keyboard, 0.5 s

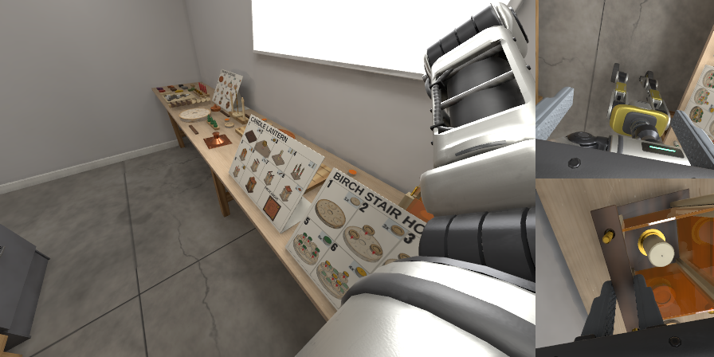R 540 352 380, 0 100 1, -82 0 -57, 21. L -277 -43 45, 0 100 0, 82 0 57, 110. Base. Head -35 40. Camera 1372, 0 64 77, 100 0 0

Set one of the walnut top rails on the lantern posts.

R> z19
